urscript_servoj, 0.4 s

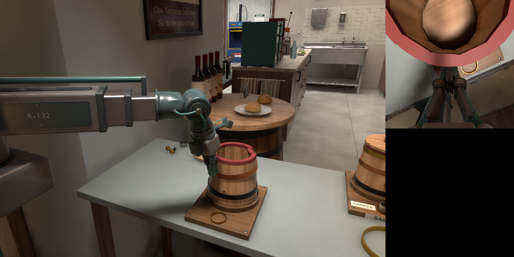R joints 53 87 40 40 8 -74 -30, 428 -457 149, 25 -11 -96, -42 -91 0, 0. Torso joints 703. Base. Camera -225 -718 557, 84 42 -36, 44 -90 -2
servoj([0.9308, 1.5230, 0.040, 0.040, 0.1409, -1.2846, -0.5245])
rq_move(255)
set_torso([0.703])
set_base([0.000, 0.000, 0.0000])

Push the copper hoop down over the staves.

servoj([0.9293, 1.5068, 0.043, 0.043, 0.1353, -1.2834, -0.5233])
set_torso([0.701])
